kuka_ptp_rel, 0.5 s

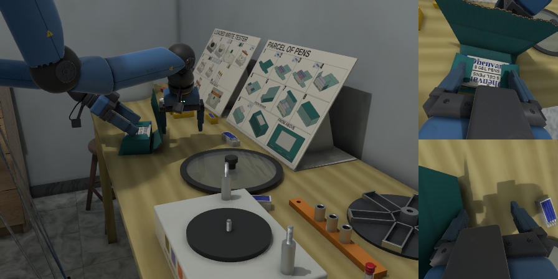R joints -1 8 86 16 -81 -56, 528 -146 47, 20 28 -94, 83 -56 1, 94. L joints -42 -13 98 -9 -34 12, 418 -65 60, 63 -45 -63, -58 -81 0, 93. Torso joints 765. Base. Camera -124 -982 413, 63 69 -36, 74 -67 -1

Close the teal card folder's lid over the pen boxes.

R: PTP_REL {A1 -0.65, A2 -1.02, A3 1.71, A4 -0.16, A5 -0.49, A6 0.82}
R: GRIP(94.0)
